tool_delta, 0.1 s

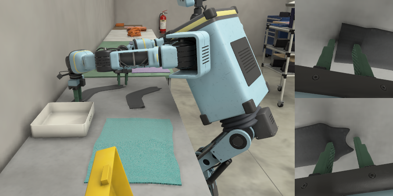R -163 509 1697, -4 100 -2, 91 4 41, 37. L -382 511 1416, 1 100 5, 14 -5 99, 33. Base. Camera 1330, 0 34 94, 100 1 0

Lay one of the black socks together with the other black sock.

R499500506500500500500 L500500506500500500500 B500500500
